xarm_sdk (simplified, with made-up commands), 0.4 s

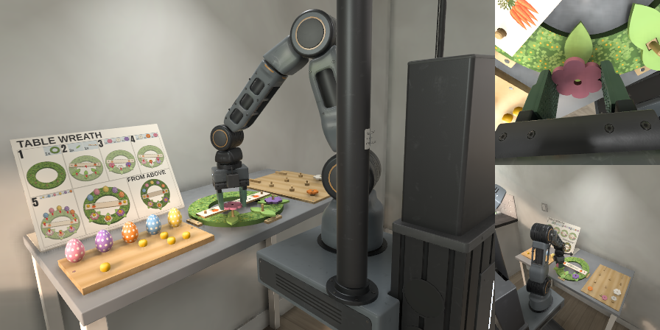R 365 129 53, 0 -1 -100, -40 -91 0, 52. Base. Camera -385 625 347, 78 -58 -21, -61 -79 -6
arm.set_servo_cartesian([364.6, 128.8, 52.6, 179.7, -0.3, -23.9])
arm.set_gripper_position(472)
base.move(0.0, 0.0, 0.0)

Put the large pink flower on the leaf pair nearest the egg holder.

arm.set_servo_cartesian([364.6, 130.7, 50.8, 180.0, -0.1, -23.6])
arm.set_gripper_position(372)
